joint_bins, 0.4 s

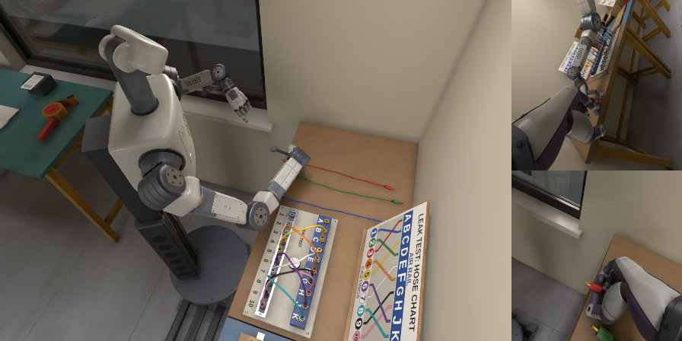R joints 37 1 -57 63 61 -55 -20, 486 141 -13, -28 14 -95, 45 89 0, 12, tips 18 27 106, 17 67 107, 6 43 74, -10 40 66, -21 39 60. L joints -30 36 29 119 94 -76 -88, 338 325 119, 34 -19 -92, -18 95 -26, 10, tips 15 -29 124, 16 -65 126, 6 -43 74, -10 -40 66, -22 -39 59. Torso joints 848. Base. Camera 287 -757 1203, 4 59 -81, 98 -17 -8

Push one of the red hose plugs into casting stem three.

128 127 128 125 128 129 126 22 128 131 128 129 124 128 128 128 128 128 128 128 128 128 128 128 128 128 128 128 128 128 26 128 128 128 128 128 128 128 128 128 128 128 128 128 128 128 128 128 128 128
